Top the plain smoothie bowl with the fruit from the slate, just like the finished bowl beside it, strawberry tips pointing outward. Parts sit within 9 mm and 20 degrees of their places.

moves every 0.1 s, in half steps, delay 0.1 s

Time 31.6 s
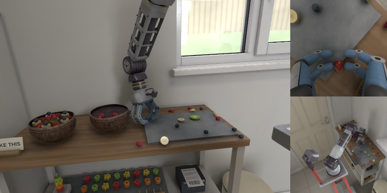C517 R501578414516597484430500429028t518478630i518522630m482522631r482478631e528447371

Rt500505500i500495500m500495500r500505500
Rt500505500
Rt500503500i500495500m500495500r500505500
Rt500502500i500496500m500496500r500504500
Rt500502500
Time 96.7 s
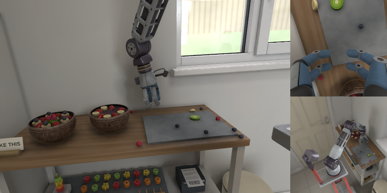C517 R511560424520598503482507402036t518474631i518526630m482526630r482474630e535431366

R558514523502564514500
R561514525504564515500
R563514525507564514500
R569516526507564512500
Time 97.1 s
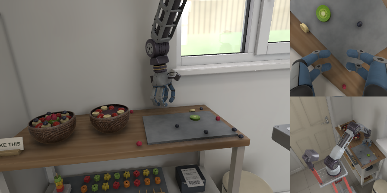C517 R523563429509600498438504422036t518474631i518526630m482526630r482474630e546431372

R577518530510564511500
R585520531510562511500
R588520533511558510500
R592522530511552505500
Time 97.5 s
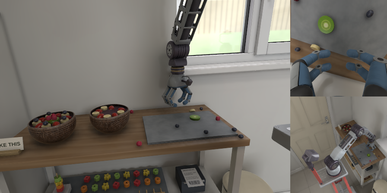C517 R542568437498600503406500465036t518474631i518526630m482526630r482474630e561431378

R575520524509538504500
R554516517505524503500
R527508508
R510502502
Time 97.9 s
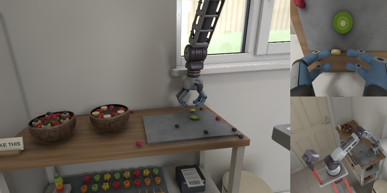C517 R556571441497600509401498489036t518474631i518526630m482526630r482474630e569432380

hold
hold
R497516507503500499500
R495530515
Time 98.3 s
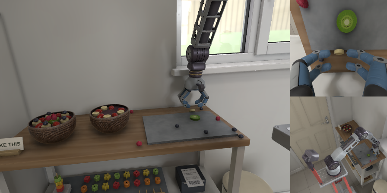C517 R557573442497599510401499489036t518474631i518526630m482526630r482474630e568433381

R494532517503502499500
R497526516
R498518514
R498510510
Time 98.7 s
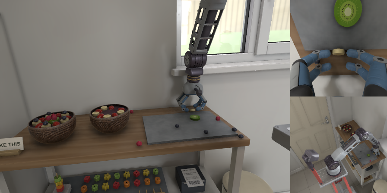C517 R556579445498599511401499490036t518474631i518526630m482526630r482474630e568439384

R497502505
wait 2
Rt500502500i500499500m500498500r500501500
Rt500506500i500495500m500495500r500505500
hold
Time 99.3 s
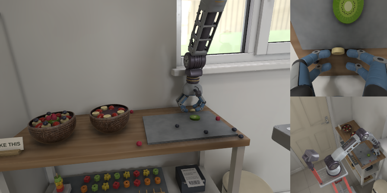C517 R556579446498599511401499490035t518475631i518526630m482525630r482474630e567440384

Ri500495500m500495500r500505500
Ri500495500m500495500r500505500
Rt500497500i500499500m500499500r500501500
Rt500498499i500498499m500498499r500502499
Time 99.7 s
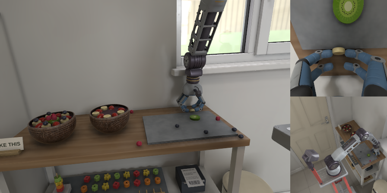C517 R556579446498599511401499490025t518480631i518521631m482519630r482480630e567440384

Rt500499499
Rt500502499i500496499m500497499r500503499
R500498500
R501496498t500503500
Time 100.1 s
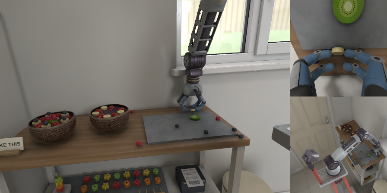C517 R556579446498599511401499490026t518478630i518520630m482518630r482481629e567440384

R498486495i500497499m500498500r500502500
R494474488502504501500
R483462465502518501500t500503499i500496499m500498500
R471458444502530501500r500501500
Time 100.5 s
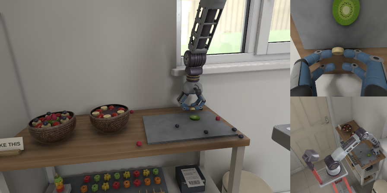C517 R555575444498599512400499493023t518479631i518519630m482515629r482484629e566434381

R456456435504544502500
R446458437501554503500
R442464444499560502500
R443470453497562501500
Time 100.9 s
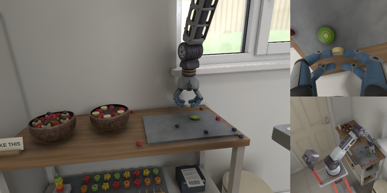C517 R545566431501599514404497527022t518480630i518518630m482514629r482484629e559423371

R441476461495564502500
R441478466492564503500
R440482467494562504500
R439484469496562505500
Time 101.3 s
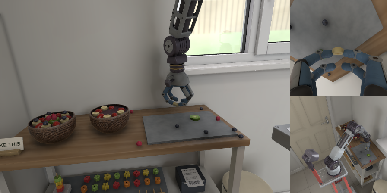C517 R532560422505599509426497567022t518480630i518518630m482514629r482484629e550420366

R439484474497562501500
R438484477501562498500
R437486479506562496500t500503499i500496499m500499500r500501500
R436486481509562491500
